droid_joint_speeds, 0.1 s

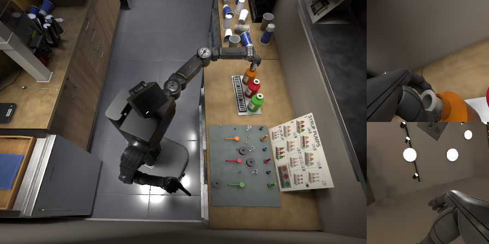R joints -20 14 -2 138 28 50 -29, 353 -244 372, 80 -18 57, -57 3 82, 81, tips 13 -10 103, 18 89 104, 3 90 105, -11 90 102, -24 88 86. L joints 83 83 -87 55 71 -52 34, 451 752 181, 2 2 -100, -58 -82 -3, 26, tips 12 -17 104, 21 -55 105, 5 -56 106, -9 -36 47, -18 -35 43. Torso joints 771. Base. Camera 396 -308 1275, -19 37 -91, 91 42 -1

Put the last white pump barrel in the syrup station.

[0.00, 0.00, 0.00, 0.00, 0.00, 0.00, 0.00, 0.00, 0.000, 0.000, 0.000, 0.000, 0.000, 0.000, 0.000, 0.000, 0.000, 0.000, 0.000, 0.000, 0.000, 0.000, 0.000, 0.00, 0.00, 0.00, 0.00, 0.00, 0.00, 0.00, 0.65, -0.001, 0.012, 0.001, 0.002, -0.019, 0.002, 0.000, -0.011, 0.001, 0.000, 0.000, 0.000, 0.000, 0.000, 0.000, 0.000, 0.000, 0.000, 0.00]
